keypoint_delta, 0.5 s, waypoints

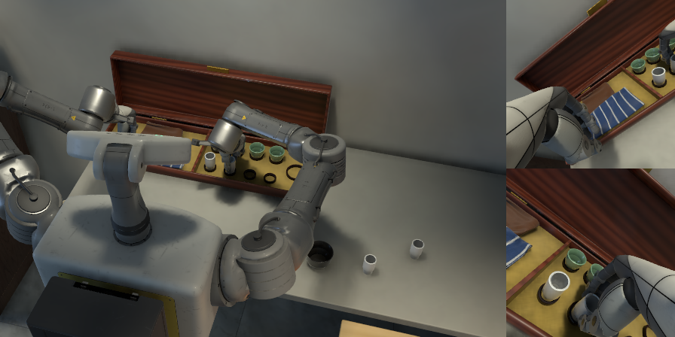R -48 1332 1317, 0 100 0, 23 0 97, 23, tips 15 29 134, 26 68 136, 7 69 135, -11 46 61. L -342 1220 1286, -2 100 -9, -23 -9 -97, 9, tips 17 -38 135, 24 -63 135, 6 -63 136, -11 -64 132. Base. Camera 1382, 1 72 70, 100 -2 0

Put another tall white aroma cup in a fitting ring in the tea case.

R500501500500500495500500504t500499500i500502500m500502500r500499500 L500500500500499496502500504t500500500i500500500m500500500r500500500 B500500500
